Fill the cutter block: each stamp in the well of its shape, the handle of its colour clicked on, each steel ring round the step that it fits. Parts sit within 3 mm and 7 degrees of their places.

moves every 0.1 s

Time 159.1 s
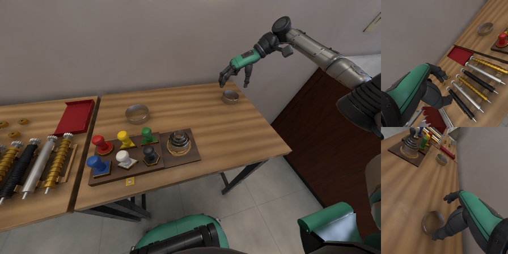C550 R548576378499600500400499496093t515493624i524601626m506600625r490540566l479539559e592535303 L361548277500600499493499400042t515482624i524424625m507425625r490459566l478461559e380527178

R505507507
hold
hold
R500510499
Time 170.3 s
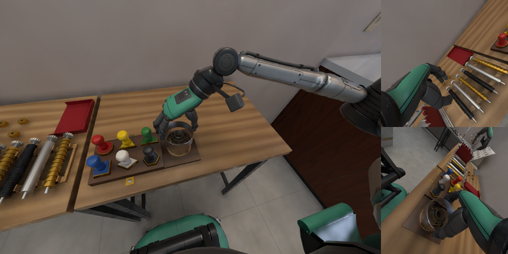C550 R492578310500600500404500471084t515498624i524598625m506596625r490543556l478542551e595535301 L361548276500600499493499400042t515482624i524424625m507425625r490459566l478461559e380527178

R500507500
hold
hold
R500502500
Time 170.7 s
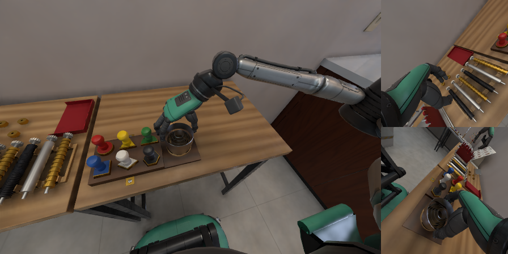C550 R492579311500600500404500471084t515498624i524598625m506596625r490543556l478542551e595536301 L361548276500600499493499400042t515482624i524424625m507425625r490459566l478461559e380527178

R500506501
R500512501
R500516500
R500515499
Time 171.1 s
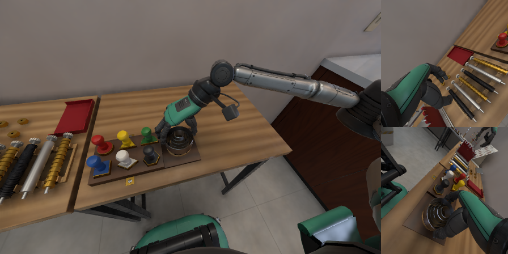C550 R492584311500600500404500471084t515498624i524598625m506596625r490543556l478542551e595538301 L361548276500600499493499400042t515482624i524424625m507425625r490459566l478461559e380527178

R500513500
R500510500
R501507500
R501505500
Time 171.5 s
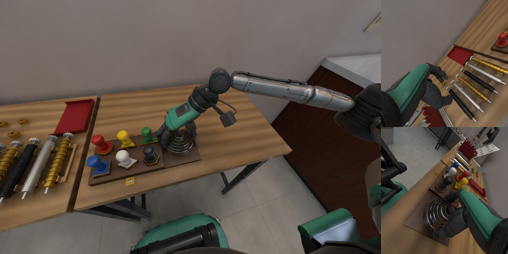C550 R492588311500600500404500471084t515498624i524598625m506596625r490543556l478542551e595540300 L361548276500600499493499400042t515482624i524424625m507425625r490459566l478461559e380527178

R500504500
hold
R500501500
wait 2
R500499500t500511501i499493501m500494500
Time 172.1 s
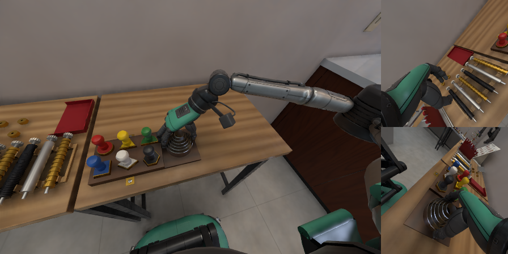C550 R492589311500600500404500471084t515498624i524598625m506596625r490543556l478542551e595540300 L361548276500600499493499400042t515482624i524424625m507425625r490459566l478461559e380527178

Rt500504500i500498500m500498500
Rt500499500i500501500m500501500
Rt500499500i500502500m500502500
Rt500499500i500502500m500502500
